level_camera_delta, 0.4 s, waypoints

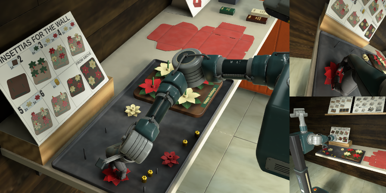R -95 936 852, 0 100 1, -52 -1 85, 6, tips 17 31 106, 18 61 107, 7 44 74, -10 40 66, -22 39 60. Base. Camera 955, 0 60 80, 100 1 0

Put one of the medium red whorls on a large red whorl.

R501501500500500500496t501504498i501496498m500500497r500500497l501501498 B500500500
